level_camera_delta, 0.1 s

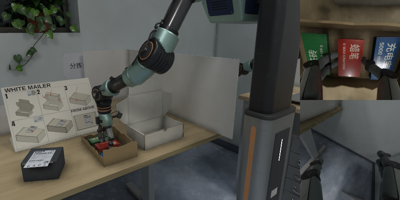R 432 343 1570, -51 58 63, 49 -41 77, 126, tips 0 -75 146, 12 74 147, -12 74 147. L -196 469 970, 2 100 2, 55 1 -84, 53, tips 0 35 145, 12 -35 147, -12 -35 147. Base. Camera 495, 0 27 96, 100 1 0

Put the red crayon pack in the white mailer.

R500500500500500500500t500500500i500500500m500500500 L500472499502500496485t500484497i500514498m500514498 B500500500
